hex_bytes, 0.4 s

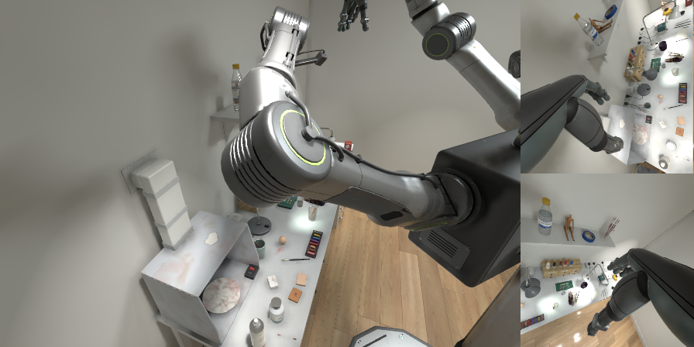R 348 36 1074, 0 100 0, -36 0 93, 114, tips 18 -13 147, 25 124 148, 5 125 149, -15 125 145, -33 123 122. L 4 245 654, -12 99 -11, 35 -6 -94, 86, tips 18 -5 148, 28 -109 149, 7 -108 149, -12 -48 78, -25 -46 71. Camera 1053, -3 53 85, 100 6 0

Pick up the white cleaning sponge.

8008008008008008000008008008008008008008008008008008008008008008008F26BAC0A7CC75E81534C800800800800800800800800800800800800800800800
